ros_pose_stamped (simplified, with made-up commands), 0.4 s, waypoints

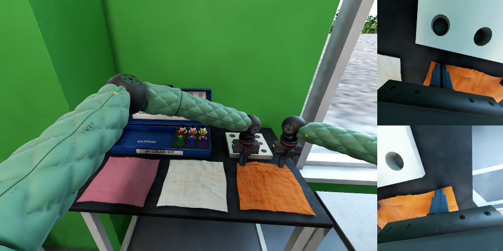R 809 -381 814, 0 0 -100, 1 -100 0, 0. L 811 -204 814, 0 0 -100, 0 -100 0, 3. Base. Camera 153 1 1388, 86 7 -50, 8 -100 0
right_pose: {position: {x: 0.8093, y: -0.3813, z: 0.8144}, orientation: {x: 1.000, y: 0.004, z: 0.000, w: 0.001}}
right_gripper: {position: 0.0000}
left_pose: {position: {x: 0.8110, y: -0.2040, z: 0.8137}, orientation: {x: 1.000, y: -0.001, z: 0.001, w: 0.001}}
left_gripper: {position: 0.0025}
base: {forward: 0.0000, left: 0.0000, turn_left: 0.000}

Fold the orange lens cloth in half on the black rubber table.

right_pose: {position: {x: 0.8069, y: -0.3753, z: 0.8218}, orientation: {x: 1.000, y: 0.004, z: 0.002, w: 0.000}}
right_gripper: {position: 0.0549}
left_pose: {position: {x: 0.8111, y: -0.2022, z: 0.8097}, orientation: {x: 1.000, y: 0.003, z: 0.000, w: 0.000}}
left_gripper: {position: 0.0037}
